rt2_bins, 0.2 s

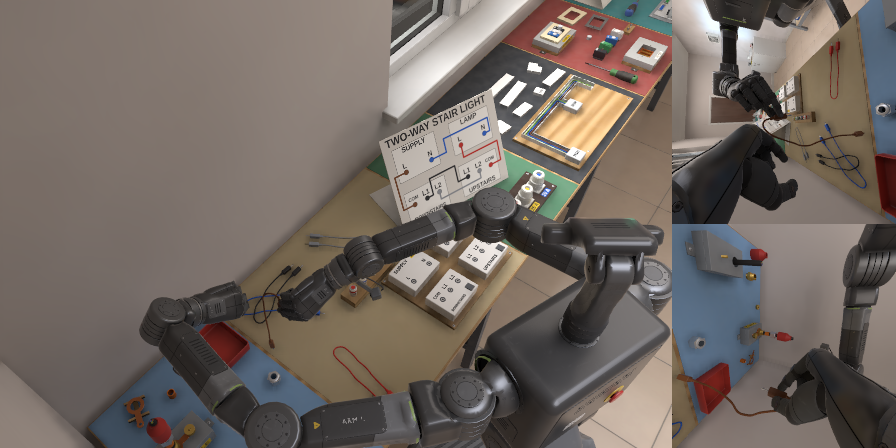R 434 375 269, 65 50 -57, -61 80 1, 1, tips 17 35 125, 16 58 126, 6 45 62, -10 43 56, -22 42 51. L 497 477 282, 62 -26 -74, 38 92 0, 15, tips 15 -26 124, 15 -68 125, 7 -44 74, -10 -40 66, -21 -39 60. Base. Camera -217 588 1379, 55 -30 -78, -51 -86 -3

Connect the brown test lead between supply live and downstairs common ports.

0 128 126 147 128 128 128 254 128 128 128 128 128 128 128 128 129 128 128 128 128 128 128 128 128 128 128 128 128 214 128 128 128 128 128 128 128 128 128 128 128 128 128 128 128 128 128 128
